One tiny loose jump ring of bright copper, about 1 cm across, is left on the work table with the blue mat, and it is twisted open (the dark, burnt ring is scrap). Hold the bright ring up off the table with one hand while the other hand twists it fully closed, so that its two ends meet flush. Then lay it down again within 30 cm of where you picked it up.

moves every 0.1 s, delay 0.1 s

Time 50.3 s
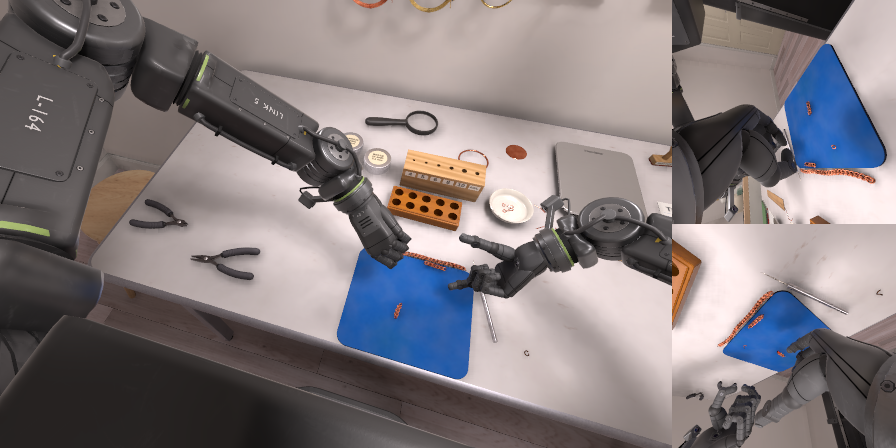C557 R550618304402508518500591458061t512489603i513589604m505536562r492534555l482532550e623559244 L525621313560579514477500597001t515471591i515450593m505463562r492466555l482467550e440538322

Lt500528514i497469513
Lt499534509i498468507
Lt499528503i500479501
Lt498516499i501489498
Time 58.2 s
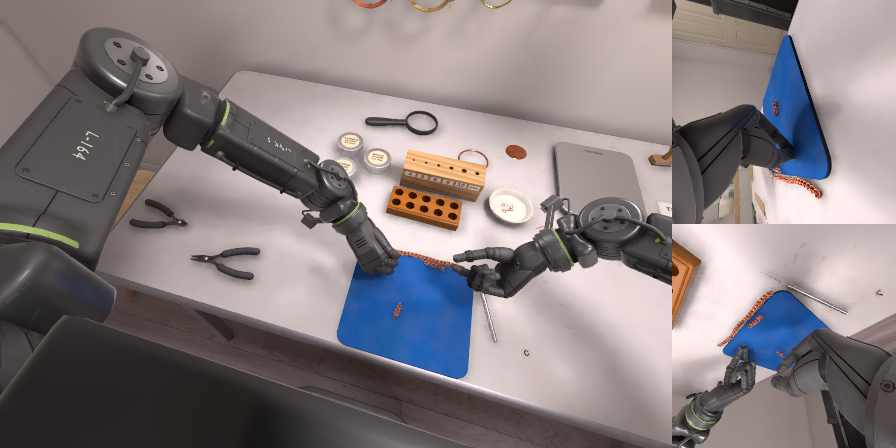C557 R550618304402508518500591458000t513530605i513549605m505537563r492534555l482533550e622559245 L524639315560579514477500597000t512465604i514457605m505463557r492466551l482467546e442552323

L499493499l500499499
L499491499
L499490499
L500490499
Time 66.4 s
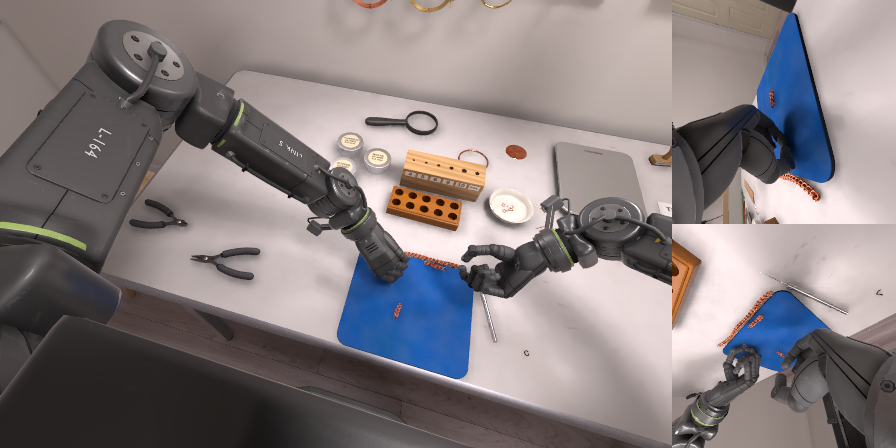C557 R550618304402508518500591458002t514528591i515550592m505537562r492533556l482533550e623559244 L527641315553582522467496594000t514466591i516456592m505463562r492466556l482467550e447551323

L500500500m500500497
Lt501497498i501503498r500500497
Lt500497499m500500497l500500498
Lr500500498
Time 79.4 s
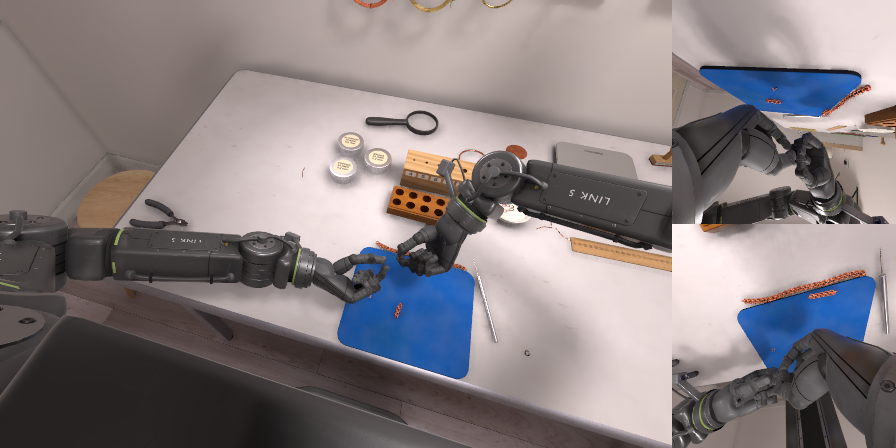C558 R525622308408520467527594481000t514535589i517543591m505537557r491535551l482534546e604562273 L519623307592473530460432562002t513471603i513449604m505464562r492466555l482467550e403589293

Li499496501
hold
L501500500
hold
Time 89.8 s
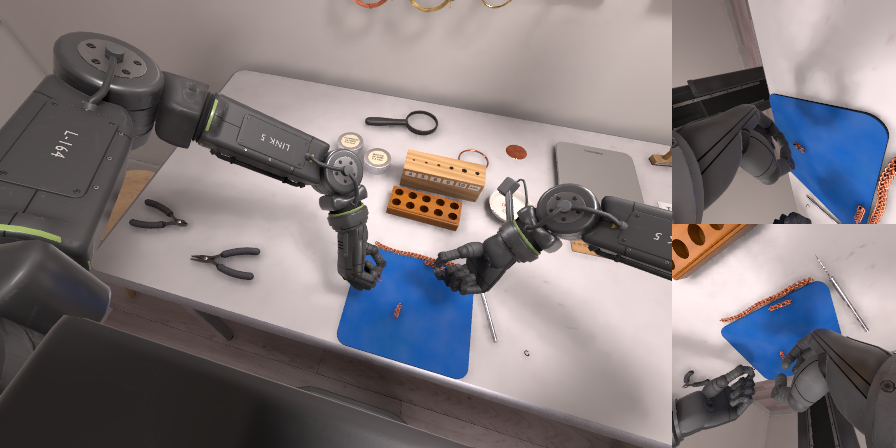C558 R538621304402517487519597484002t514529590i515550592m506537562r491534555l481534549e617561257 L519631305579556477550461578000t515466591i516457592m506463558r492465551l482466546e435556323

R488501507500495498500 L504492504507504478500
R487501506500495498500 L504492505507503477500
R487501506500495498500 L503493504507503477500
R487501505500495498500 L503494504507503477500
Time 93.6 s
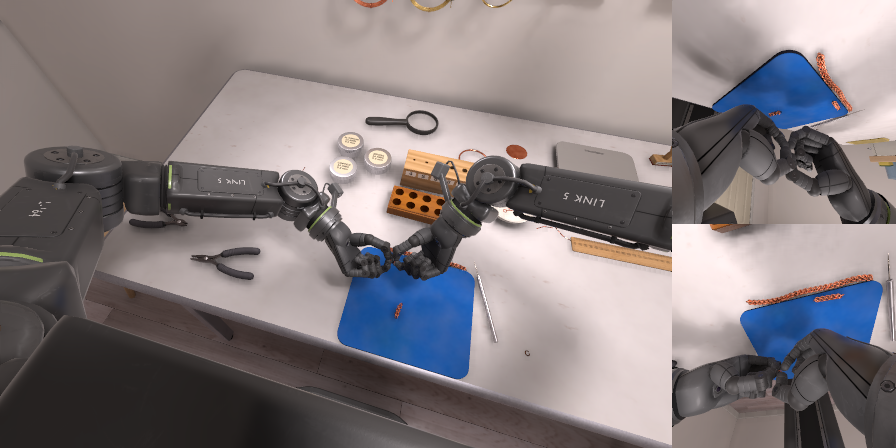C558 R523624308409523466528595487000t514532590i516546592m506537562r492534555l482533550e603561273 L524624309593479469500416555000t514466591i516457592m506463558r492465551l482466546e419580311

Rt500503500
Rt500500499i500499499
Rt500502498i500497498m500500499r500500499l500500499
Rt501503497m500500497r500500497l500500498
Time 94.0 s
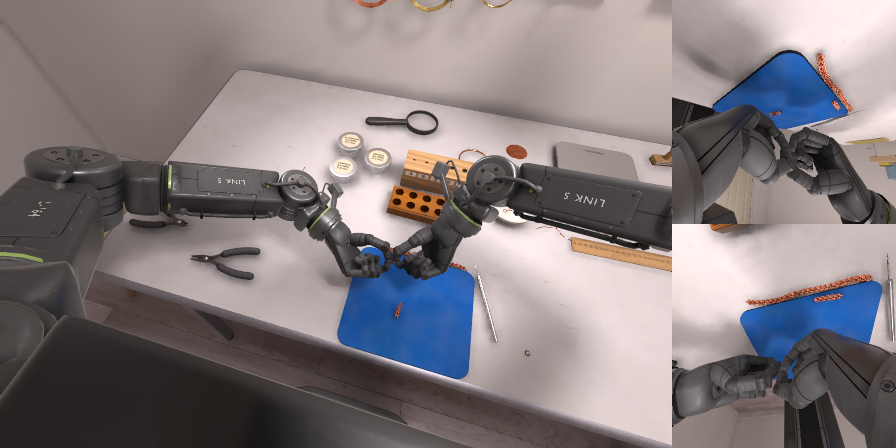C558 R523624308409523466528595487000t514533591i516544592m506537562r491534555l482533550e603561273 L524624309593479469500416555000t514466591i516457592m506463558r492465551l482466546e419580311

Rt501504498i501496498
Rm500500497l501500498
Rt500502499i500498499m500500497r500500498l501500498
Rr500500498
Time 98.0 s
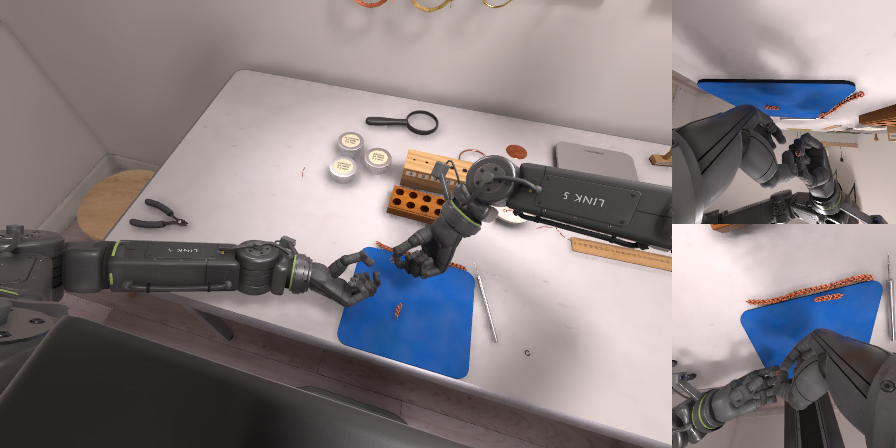C558 R523624308409523466528595487000t514533590i516544591m506537557r492535550l482534546e603561274 L517626307590470532457430557007t514474592i514446594m506463562r492466555l482467550e401591289

Lt499532510i499471508
Lt499526503i501478500
hold
Lt499506499
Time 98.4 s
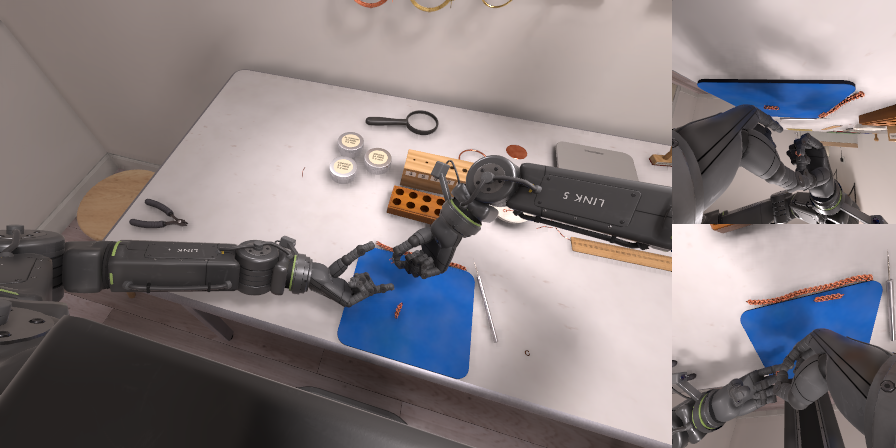C558 R523624308409523466528595487000t514533590i516543591m506537557r492535550l482534546e603561274 L517626307590470532457430557056t513507604i513414605m506463562r492466555l482467550e401591289

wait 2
Lt500496501i500503500
Lt500491501i500509500
Lt500487501i500512500
hold
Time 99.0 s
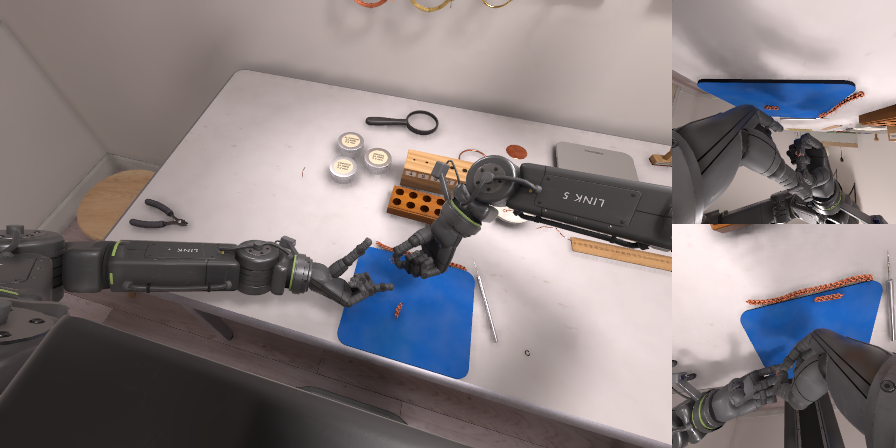C558 R523624308409523466528595487000t514533590i516544591m506537557r492535550l482534546e603561274 L517626307590470532457430557051t513506604i513421606m506463562r492466555l482467550e401591289

Li500508499
Lt500495499i500511500
Lt500491499i500513500
Lt500490500i500512500
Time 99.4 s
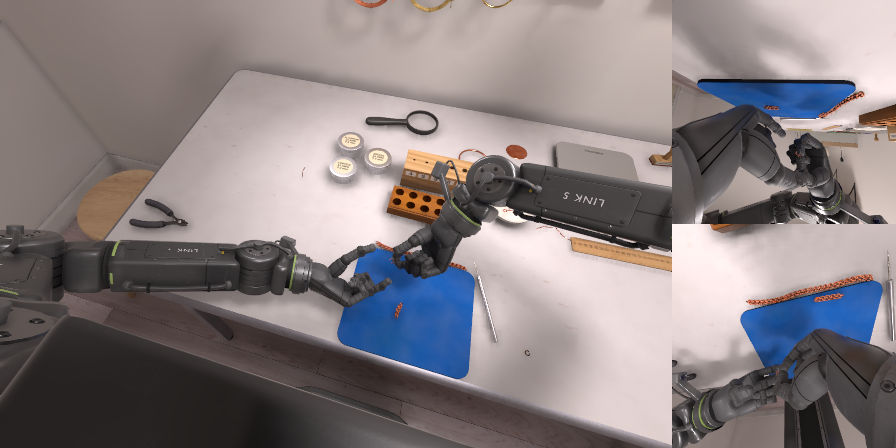C558 R523624308409523466528595487000t514533590i516544591m506537557r492535550l482534546e603561274 L517626307590470532457430557034t513495605i513433605m506463562r492466555l482467550e401591289

Lt500490500i500511500
Lt500490500i500504500
Lt500490500i500504500
Lt500500499
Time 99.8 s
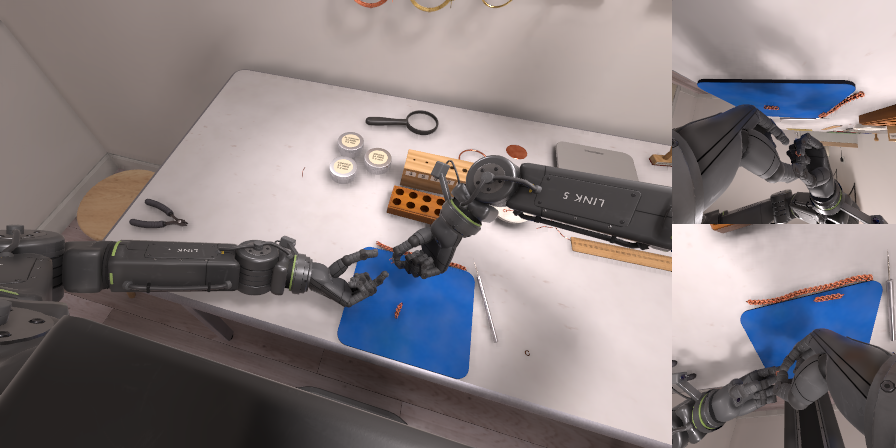C558 R523624308409523466528595487000t514533590i516543591m506537557r492535550l482534546e603561274 L517626307590470532457430557016t513483605i513444605m506463562r492466555l482467550e401591289

Lt500497499i500508498m500500499r500500499l500500499
Lt500497500i500501500m499500500r499500500l501500500
Lt500496500
Lt500496500m500500501r500500501l500500501
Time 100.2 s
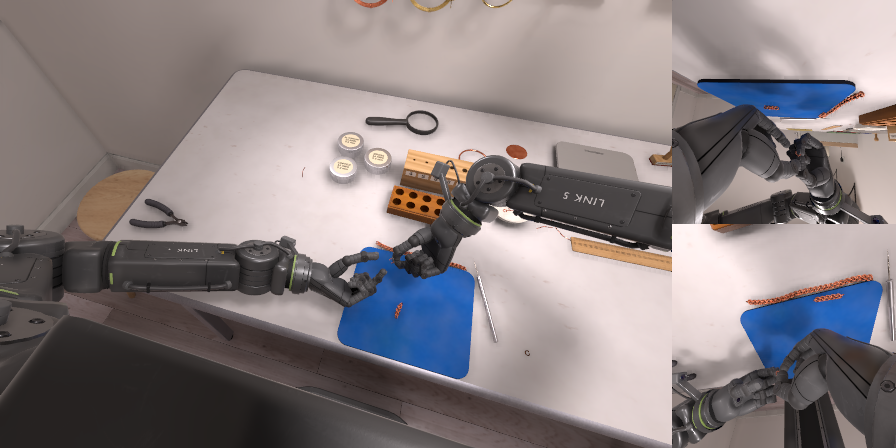C558 R523624308409523466528595487000t514533590i516544591m506537557r492535550l482534546e603561274 L517626307590470532457430557010t513479604i513448605m505463562r492466555l482467550e401591289

Lt500498500i500502500
Lt500494499i500507498m500500499r500500499l500500499
Lt499500500i500501500m500501500r499500500l501500500
L501499499t499500500i500497500m499500500r499500500l501500500
Li499495501m500500501r500500501
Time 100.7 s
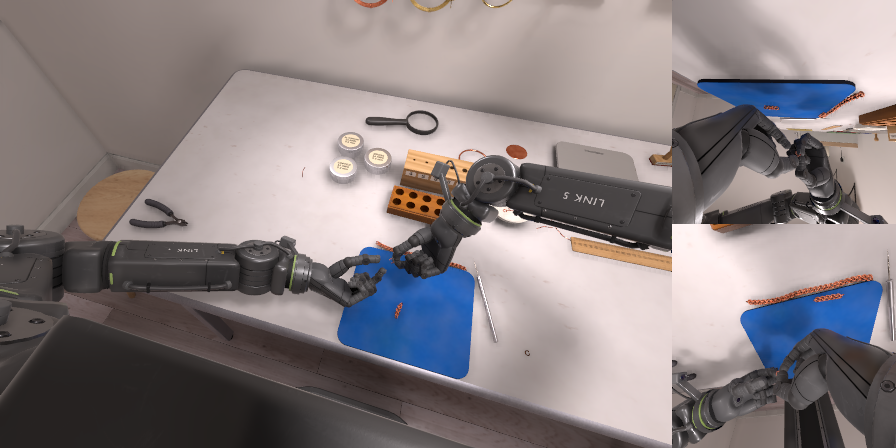C558 R523624308409523466528595487000t514533590i516544591m506537557r492535550l482534546e603561274 L517626307590470532457430557005t513474604i513450605m505464562r491466555l482467550e401591289

L502499499
hold
L502499500
hold
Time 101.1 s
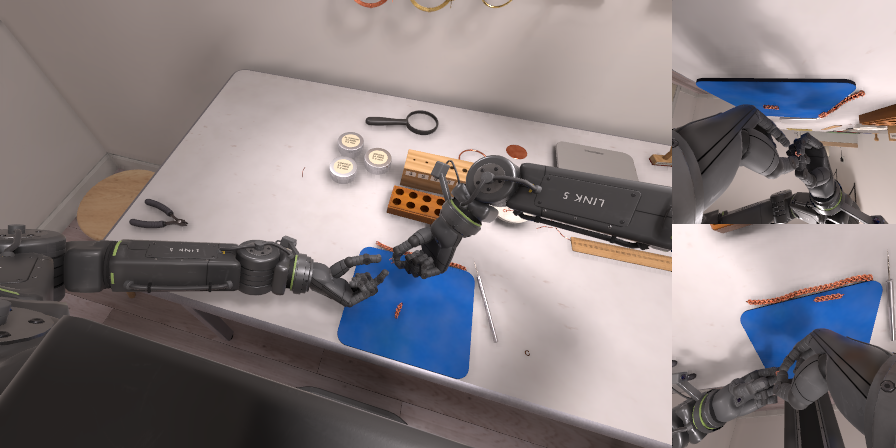C558 R523624308409523466528595487000t514533590i516544591m506537557r492535550l482534546e603561274 L518625307590470532457430557008t512475604i513447605m505463563r492466556l483467550e402591290

L502499500
L502499500
L502499500
L502498500
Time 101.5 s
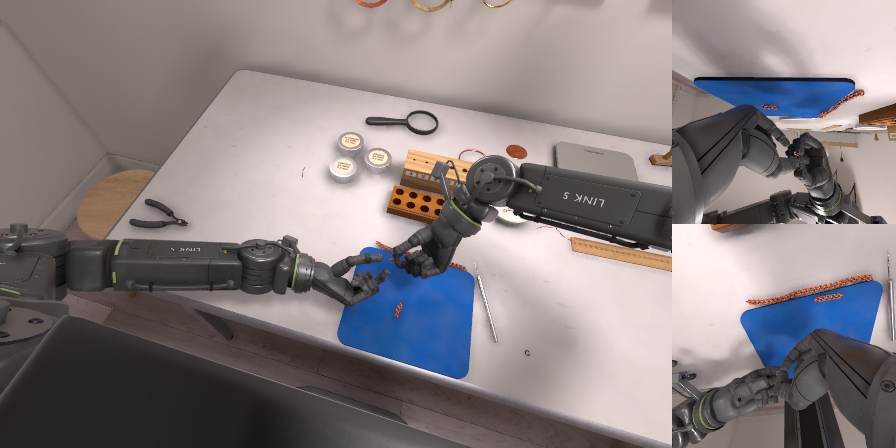C558 R523624308409523466528595487000t514533590i516544591m506537557r492535550l482534546e603561274 L518625307590470532457430557008t512476604i513447605m505463563r492466556l483467550e402591290

L502498500
L503498500
L503499500
L503499500
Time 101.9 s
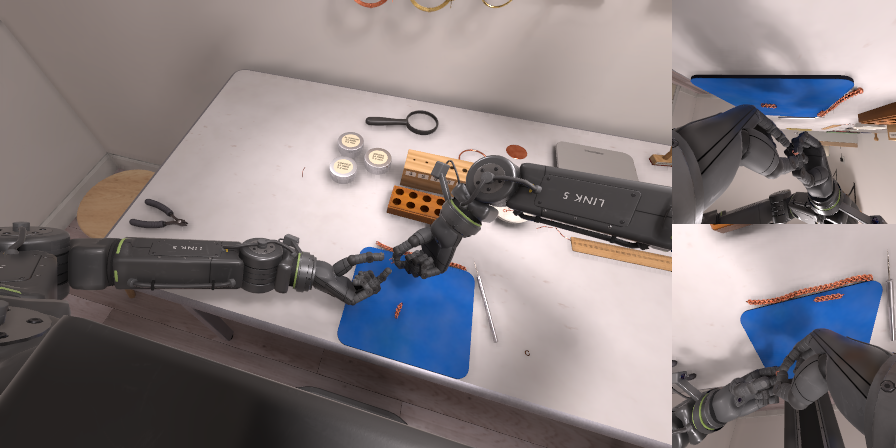C558 R523624308409523466528595487000t514533590i516543591m506537557r492535550l482534546e603561274 L519625308590470532457430557008t512476604i513447605m505463563r492466556l483467550e403591291

hold
hold
hold
L502499500
L504499501
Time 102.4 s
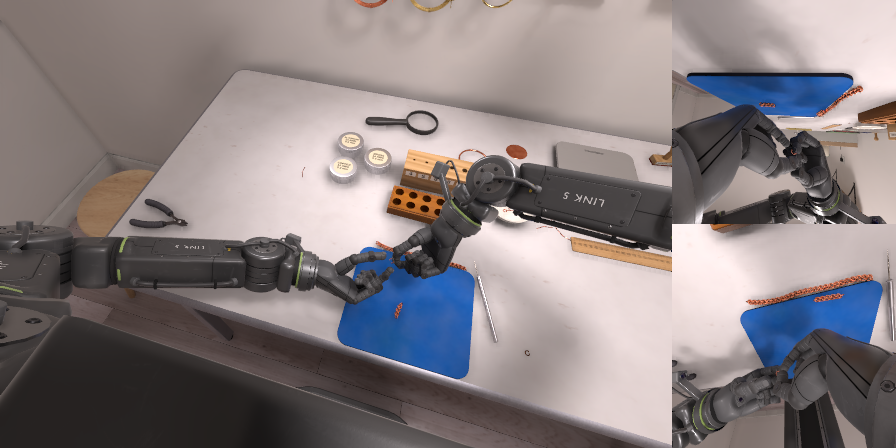C558 R523624308409523466528595487000t514533590i516544591m506537557r492535550l482534546e603561274 L520625308590470532457430557008t512476604i513447605m505463563r492466556l483467550e403592291

L505499501
L504499501
L503499500
L502499500
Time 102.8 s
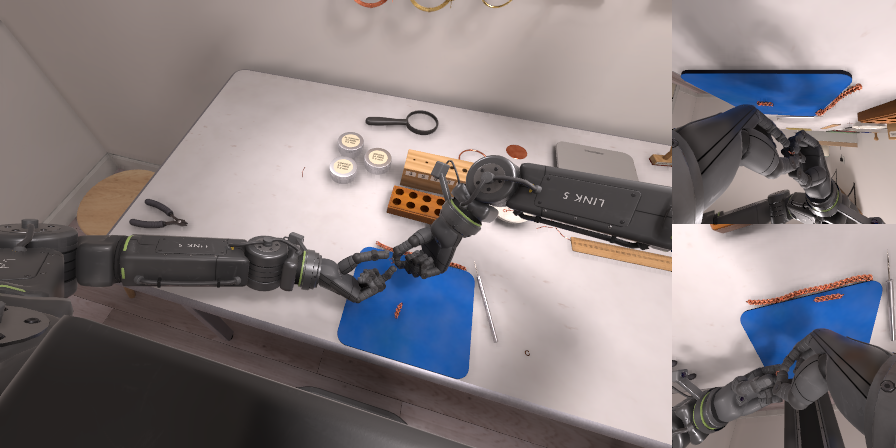C558 R523624308409523466528595487000t514533590i516543591m506537557r492535550l482534546e603561274 L521625308590470531457430557008t512476604i513447605m505463563r492466556l483467550e405592292

hold
hold
L500499499
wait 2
Lt500498500i500502500
Lt500496500i500504500
hold
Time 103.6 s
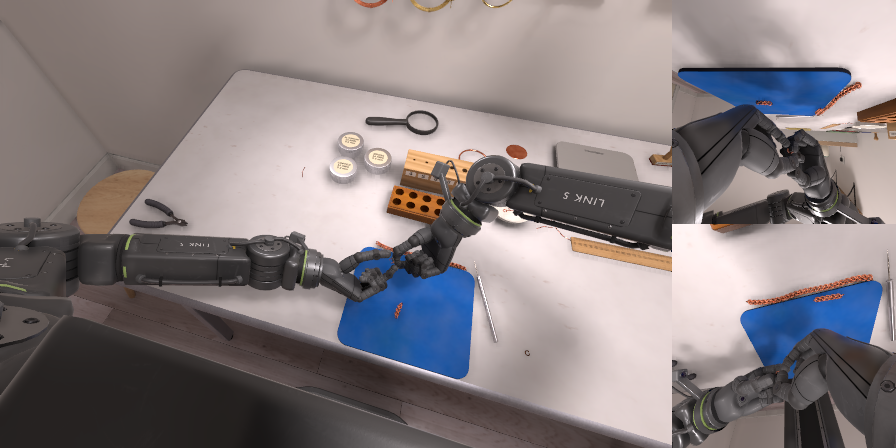C558 R523624308409523466528595487000t514533590i516543591m506537557r492535550l482534546e603561274 L522624308590470532457430557006t512474604i513448605m505463563r492466556l483467550e405592292

Lt500496500i500505500
Lt501497500i501505500
Lt500497500i501506500
Lt500497501i501504500
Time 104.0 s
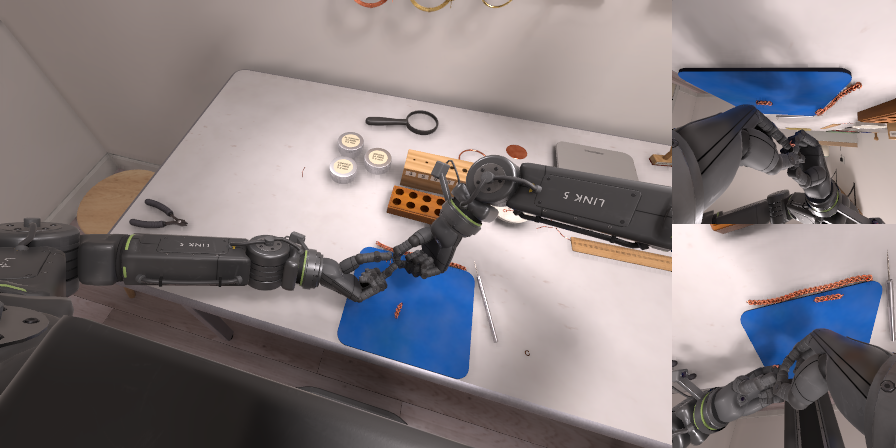C558 R523624308409523466528595487000t514533590i516543591m506537557r492535550l482534546e603561274 L522624308590470531457430557000t513470604i513451606m505463563r492466556l483467550e405592292

Ri500499500 Lt500497500i500501499
Ri500498500 Lt500496500i500501499
Rt501503499 Lt500495500i500502499
Ri501497499m500500499l500500499 Lt500495498i501509498m500500499r500500499l500500499
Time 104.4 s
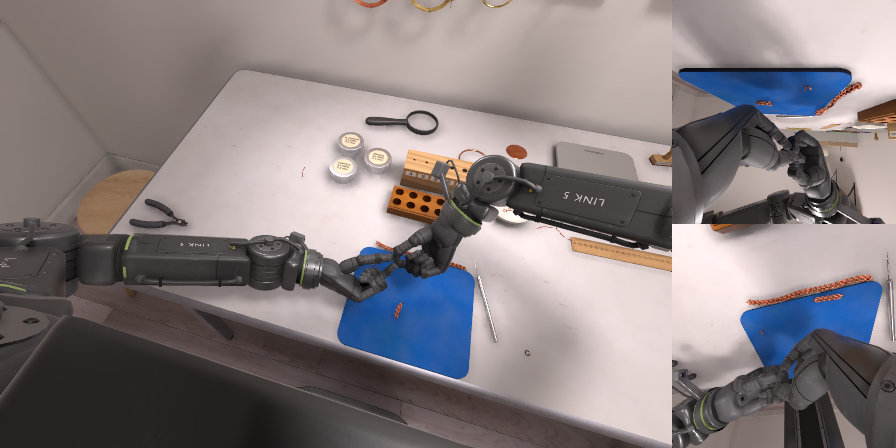C558 R523624308409523466528595487000t514533590i516542591m506537557r492535550l482534546e603561274 L522624308590470531457430557000t513467605i513451606m505463563r492466556l483467550e405592292

Rt501504498r500501499 Lt501493497i502512497m500500497r500500497l500500498
Rt501502499i500499499
Lm500500497l501500498
Rm500500501r500499501 Lt500498500i501505499m500500497r500500498l500500498
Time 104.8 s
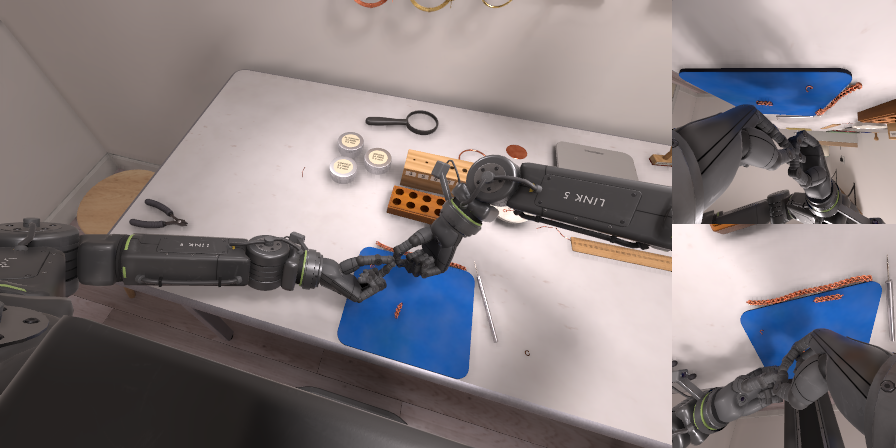C558 R523624308409523466528595487000t514533590i516542590m506537556r492536550l482534545e603561274 L521624308590470531457430557000t513465603i514456605m505463560r492466553l482467548e405592292

Ri500499500r500499501l500500501 Lr500500498l500500498
Lm500500498r500499498
Lt501496499i501506498l500499499
Lt501495499
R500500499t500502499
R504499500 L496497498
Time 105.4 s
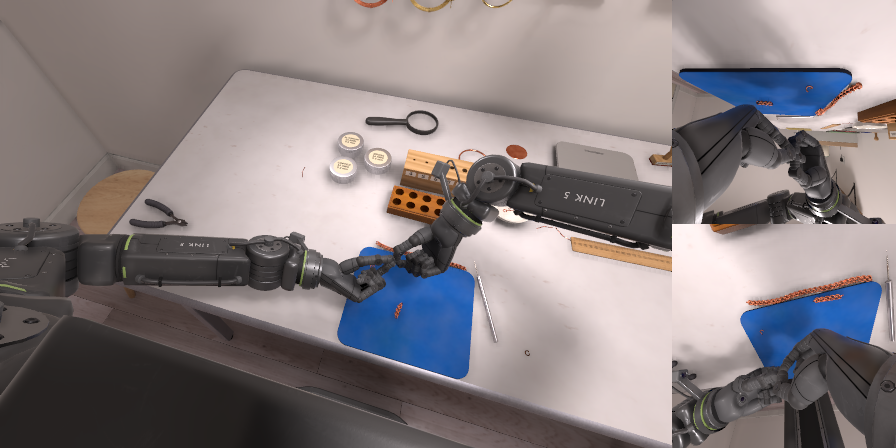C558 R523624308409523466528595487000t514533590i516542591m506537557r492535551l482534546e603561274 L521624308590470531457430557000t513465605i514456606m505463557r492466551l482466546e405592292

R511497502 L492495496499499500500t500495498i501506498
R525496502i500499499 L491495496495496500500
R537496500 L494497498489491501500t500496498
R541496497 L497498499484488501500i501505498
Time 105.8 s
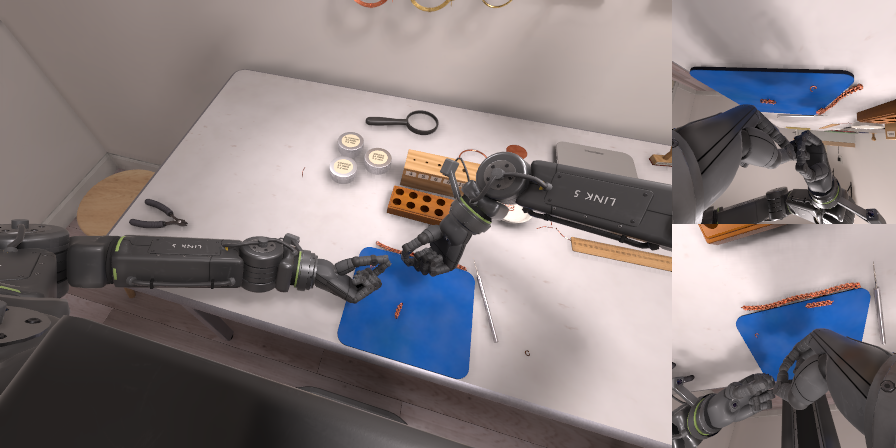C558 R531623309409523466529595487000t514533590i516543591m506537557r492535551l482534546e607561271 L519623308589472537455433559000t512465604i514457606m505463557r492466551l482466546e402591290

R536496496 L498499500483487502500
R523497496 L499499500488490501500
R511498497
L499500499498498500500
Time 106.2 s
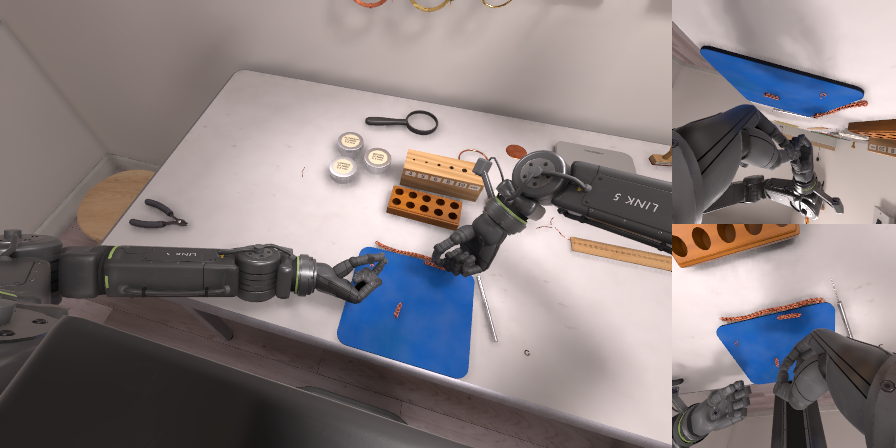C558 R540622308409523466528595487000t514533590i516543591m506537557r492535551l482534546e611560266 L518623309583481552448442562000t512465604i514457605m505463557r492466551l482466546e401592288

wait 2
Lt500497499i500504499
Lt500501500i500498501
Lt500515503i499482503m500500502r500500501
Lt499528502i498466501m500500503r500500502l500500501
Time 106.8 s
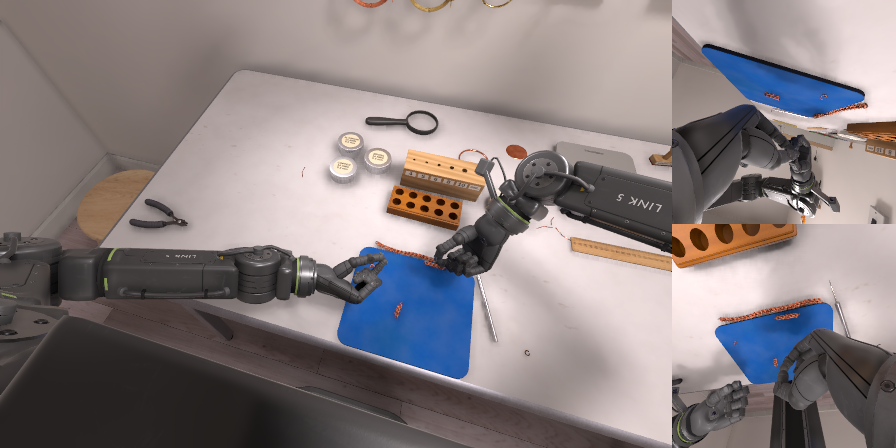C558 R540622308409523466528595487000t514533590i516543591m506537557r492535551l482534546e611560266 L518623309583481552448442563000t512468605i514453607m505463557r492466551l482466546e401592288

Lt500541499i499463499m500500505r500501503l501501502
Lt501533497i500470496l500501503
Lm500500502r500501502
Lt500509497i500491497m500500501r500500502
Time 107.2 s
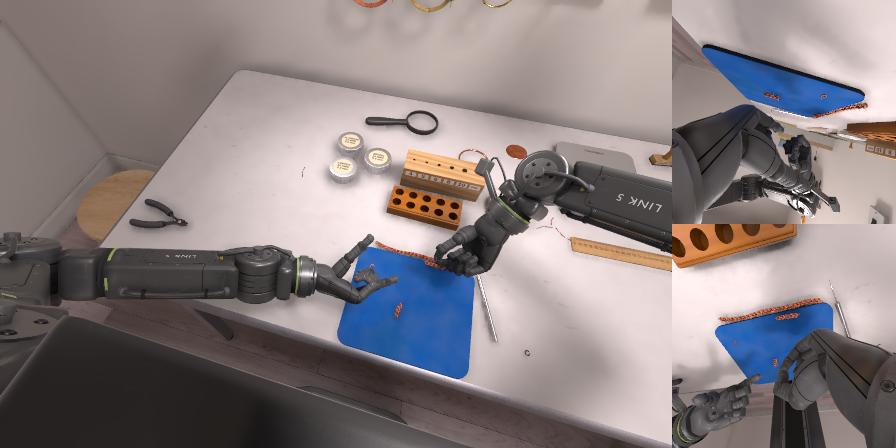C558 R540622308409523466528595487000t514533590i516543591m506537557r492535551l482534546e611560266 L518623309583481552448442563056t513508604i513414605m505463562r492467554l482467549e401592287

Ll500500501
Lt500501499i500498499
hold
hold
hold
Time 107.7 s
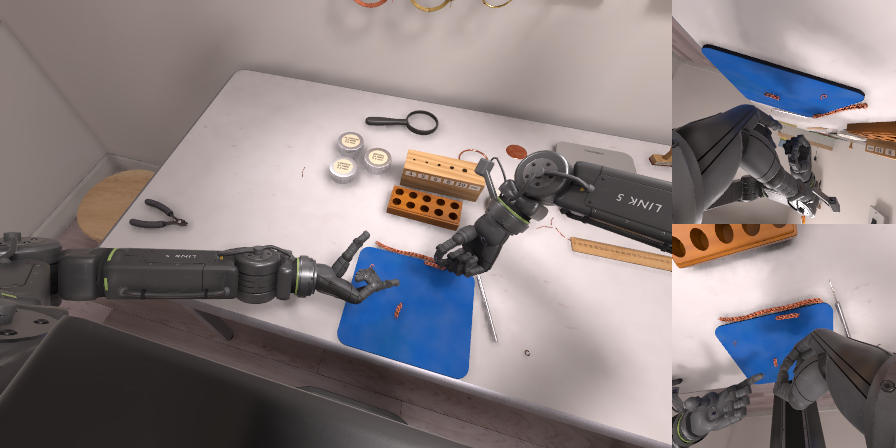C558 R540622308409523466528595487000t514533590i516543591m506537557r492535551l482534546e611560266 L518623309583481552448442563059t513510603i513414605m505463562r492466555l482467550e401592287

L500499500494495500500t500495501i500503500
Rt501500500i500501500m500500502r500500501l501500501 L499499501488491501500t500489498i500508496
Rt500497500i499505500m500500504r500500502l501499502 L499500501483487501500t500484492i499511491
Rt500495501i499508501m499500504l500499503 L499500500482486501500t500484488i500509489
Rm499500504r500500502l500499503 L499502501482485501500t500488489i500509488
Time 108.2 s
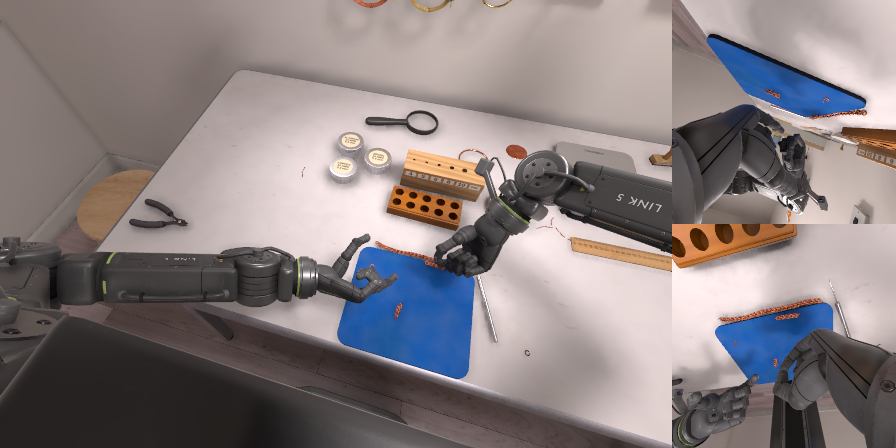C558 R540622308409523466528595487000t514532590i516546591m506537559r492535552l482533547e611560266 L518624310577490563442450564039t513497599i513426600m505463562r492466555l482467550e400594285

Rr500500502 L499502501482486501500t501489493i501510493
L499503501482486502500t501491497i501510496
Rr500500502 L500503501482486502500t501489499i501509499
L500504502482486502500t501490500i502511500e507514488
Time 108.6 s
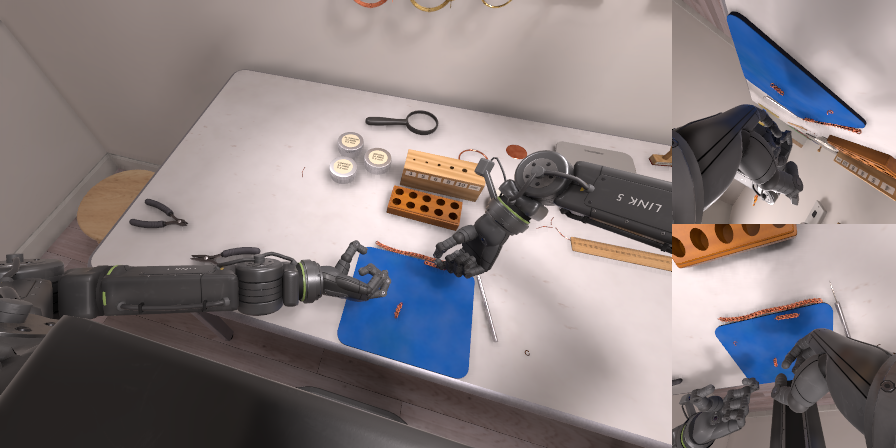C558 R540622308409523466528595487003t514529591i515551592m505537562r492534554l482533550e611560266 L517625311565507575431463563021t514484590i514437591m505463562r492466555l482467550e402598281

Rr500499501 L500505502483486501500i501510500e508515487
L500506502483486501500i500505500
L500507502483486501500t500496500i500503500
L500508502482486502500t499501499i501506498m500500499r500500499
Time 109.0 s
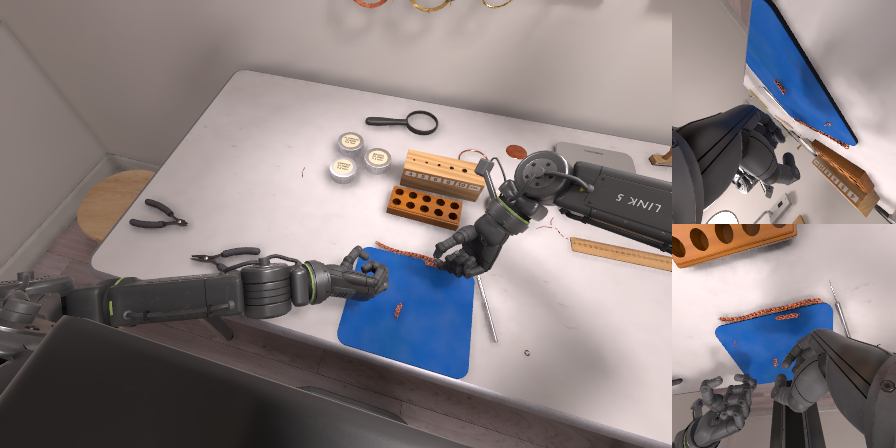C558 R540622308409523466528595487003t514528591i515551592m505537562r492534555l482533550e611560266 L517628312552525582422475557007t515475590i515447591m505463562r492466555l482467550e404603277

L500508502482486502500t499504500i500502500m500500501r500499500
L500508502482485502500t500499500m500500501r500500501
L501508502482485501500t501493497i501506497m500500499r500500499
L501509502482486501500t501499500i500499500m500499500r500500501
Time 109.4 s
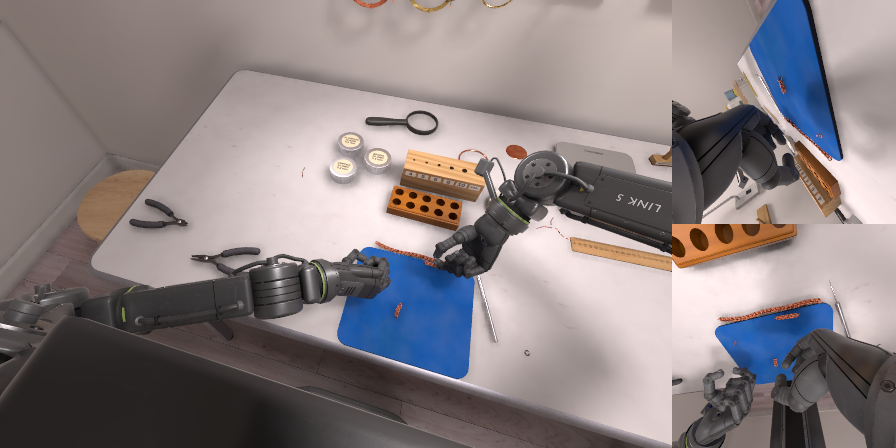C558 R540622308409523466528595487003t514528591i515551592m505537562r492534555l482533550e611560266 L516632313537544582413484547006t514475590i515449591m505464563r492466555l482467550e409608275

L501509503482486501500t500499500i500501500m500500499r499500500
L501508503482486502500t500501502i499496502m500500501r500500501
L501507504482486502500
L501506503482486502500
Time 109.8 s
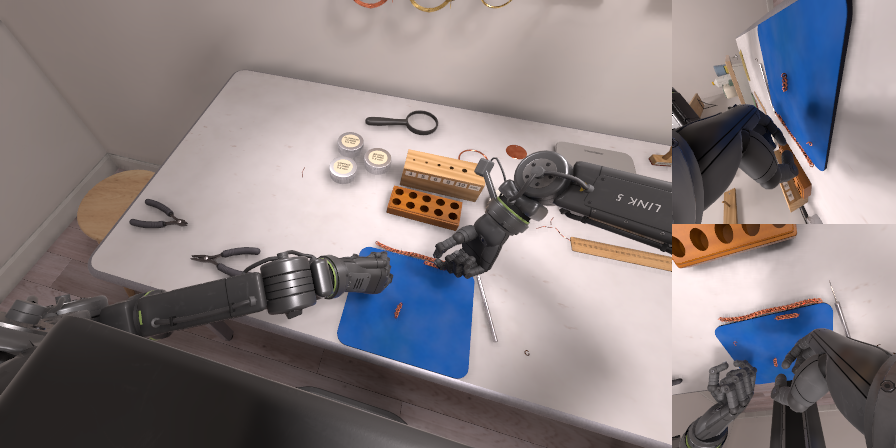C558 R540622308409523466528595487003t514528591i515551592m505537562r492534555l482533550e611560266 L516635314522562575406492534003t515473590i515450591m505463562r492466556l482467550e414611274

L501505504483486501500
L502504503483486501500
L501502503484487502500
L501503502488491501500
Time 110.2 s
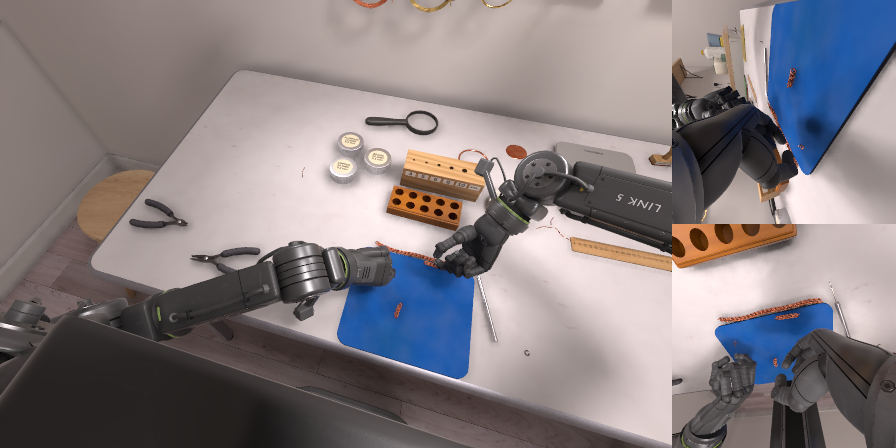C558 R540622308409523466528595487003t514528591i515551592m505537562r492534555l482533550e611560266 L516638315509577563402496519004t515473591i515449591m505463563r492466556l482467550e420614274

L500504501494495501500
L500505500
L500504499
L500503499
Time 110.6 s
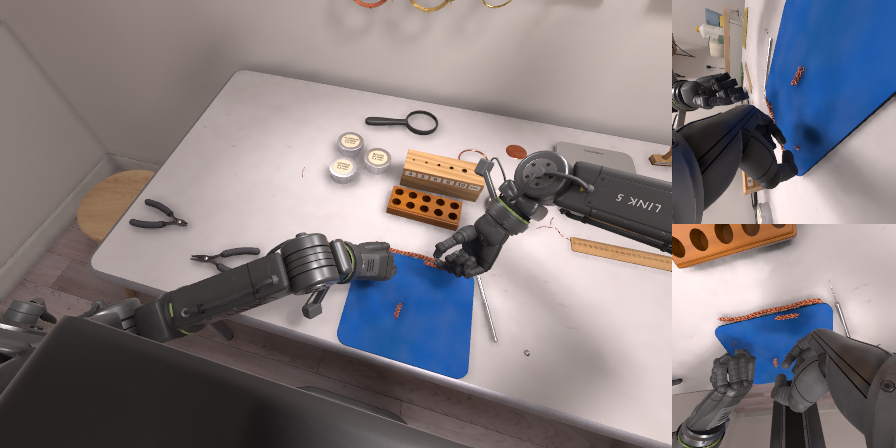C558 R540622308409523466528595487003t514528591i515551592m505537562r492534555l482533550e611560266 L516640316504582557401496513004t515473591i515449591m505463563r492466556l482467550e422615274

hold
hold
hold
L500502501
L501505502
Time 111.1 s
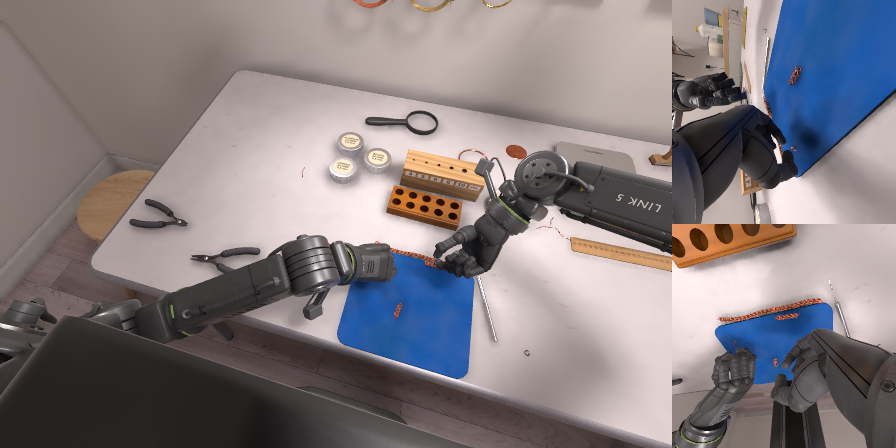C558 R540622308409523466528595487003t514528591i515551592m505537562r492534555l482533550e611560266 L517640316504582557401496513004t515473591i515449591m505463563r492466556l482467550e422615274

L501507502
L500506501
L500505500
L499503500
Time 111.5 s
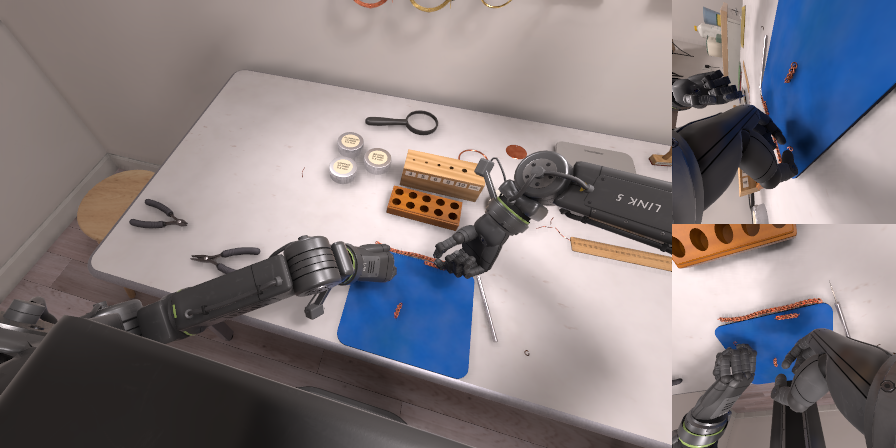C558 R540622308409523466528595487003t514528591i515551592m505537562r492534555l482533550e611560266 L517643316504582557401496513004t515473591i515449591m505463563r492466556l482467550e422615274

L500502499
hold
hold
hold
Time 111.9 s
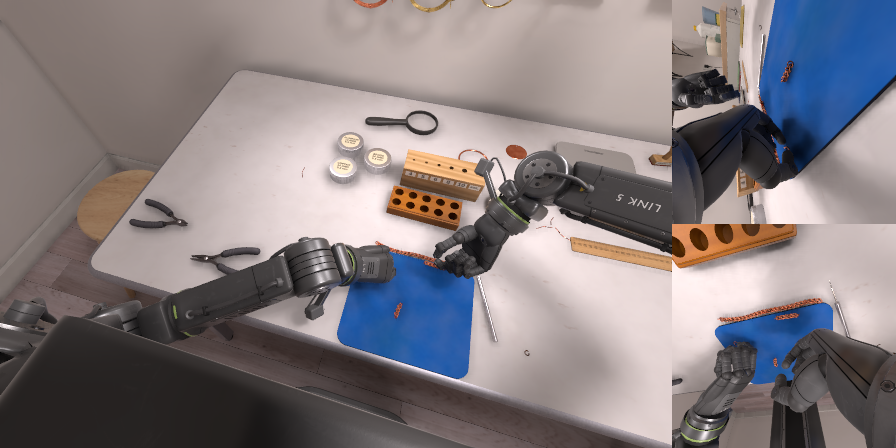C558 R540622308409523466528595487003t514528591i515551592m505537562r492534555l482533550e611560266 L517644316504582557401496513004t515473591i515449591m505463563r492466556l482467550e422616274

Lt500496500i500503500
Lt500494499i501505500
Lt500494500
Li501505500
Lt500497500i500505500
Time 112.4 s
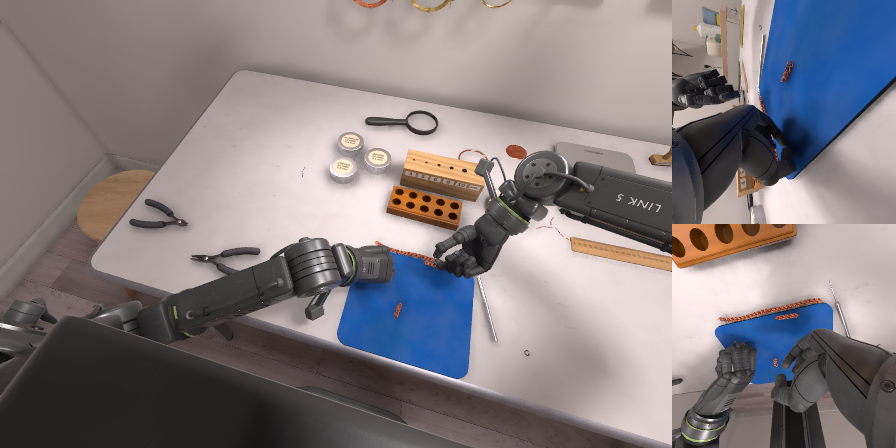C558 R540622308409523466528595487003t514528591i515551592m505537562r492534555l482533550e611560266 L517644316504582557401496513000t515467590i516453592m505463563r492466556l482467550e422616274

Lt500497500i500504500
Lt500500499i500501499
Lt501497498i501503498m500500498r500500498l501500499
Lm500500497l501500498
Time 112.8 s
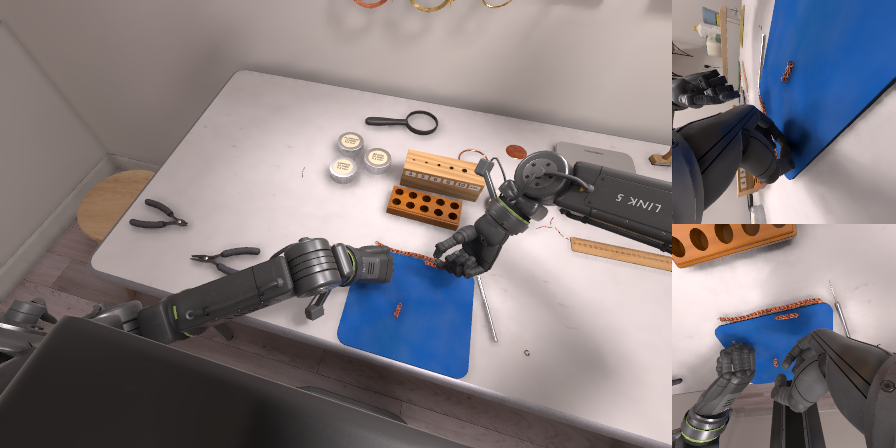C558 R540622308409523466528595487003t514528591i515551592m505537562r492534555l482533550e611560266 L517643316504582558401496513000t515466591i516456592m505463563r492466556l482467550e422616274

L499498500t500497498r500500497
L499497499m500500497l500500498
L499494499m500500497r500500498l500500498
L500491499r500500498
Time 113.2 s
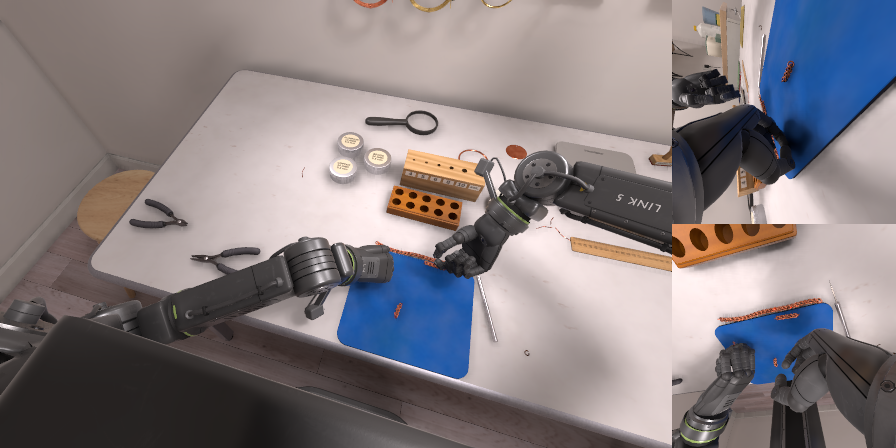C558 R540622308409523466528595487003t514528591i515551592m505537562r492534555l482533550e611560266 L517643316504582558401496513000t515466590i516456592m505463559r492466553l482467547e422615274

L500487500
L500485500m500500498r500499498l500499499
L499488499
L499494499
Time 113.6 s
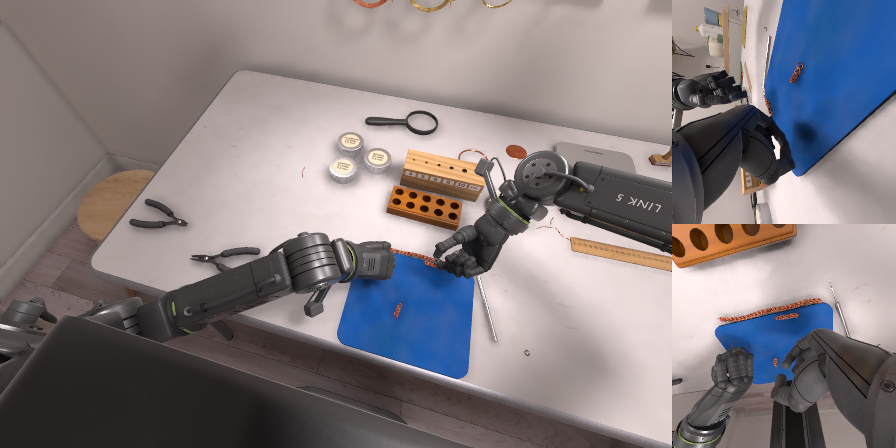C558 R540622308409523466528595487003t514528591i515551592m505537562r492534555l482533550e611560266 L517639317504582558401496513000t515466590i516456592m505463556r492466551l482467546e423615276

hold
hold
L501495497505506498500
L501491495511512497500
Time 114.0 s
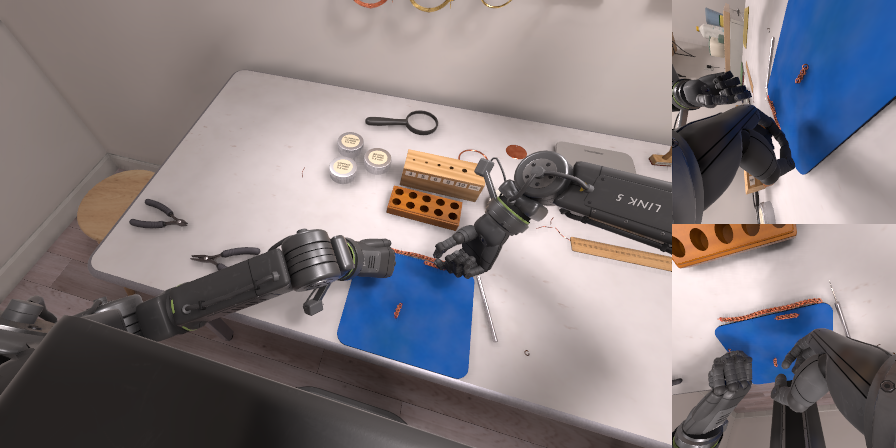C558 R540622308409523466528595487003t514528591i515551592m505537562r492534555l482533550e611560266 L517638316506581558401496514000t515466590i516456592m505463556r492466550l482466545e422615276

L501488494515516496500
L501488494516517496500
L501489495516518495500
L502490495516518495500
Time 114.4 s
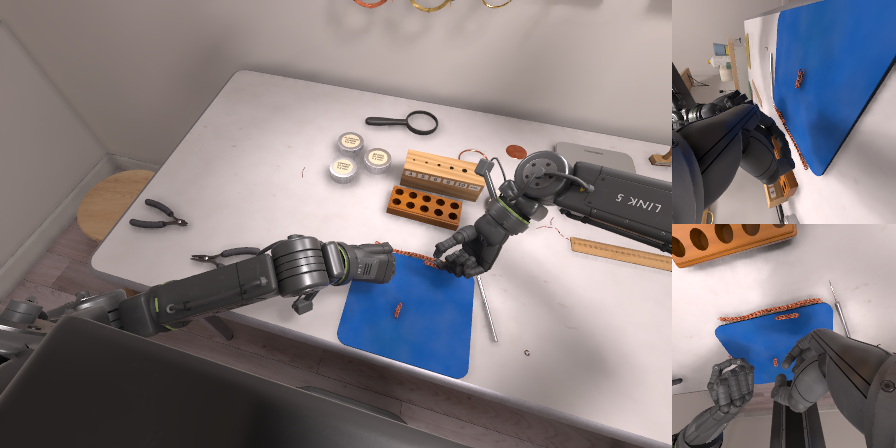C558 R540622308409523466528595487003t514528591i515551592m505537562r492534555l482533550e611560266 L518633315522568569406497533000t515466590i516456592m505463556r492465550l482466545e416611277

L501491495516518495500
L501492495516517496500
L501493495516517496500
L502493496516517495500
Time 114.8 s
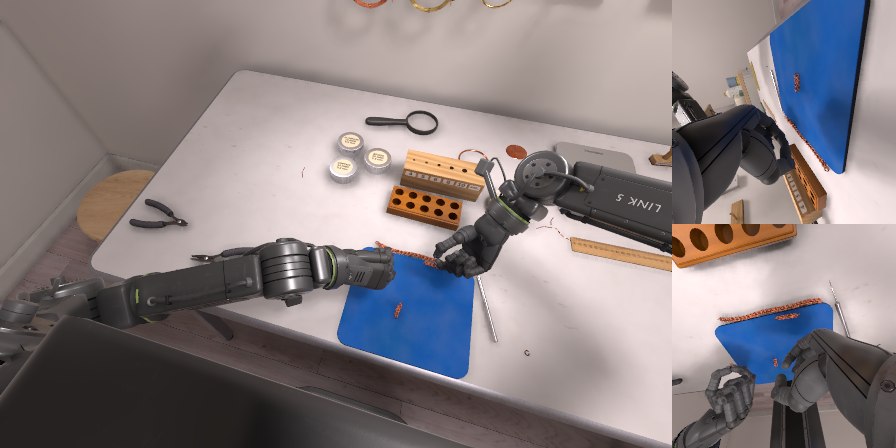C558 R540622308409523466528595487003t514528591i515551592m505537562r492534555l482533550e611560266 L519630314541553575414493551000t515466590i516456592m505463556r492465550l482466545e410605280

L501494496516518495500
L501495496516518496500
L501495496516518496500
L501495497516518496500
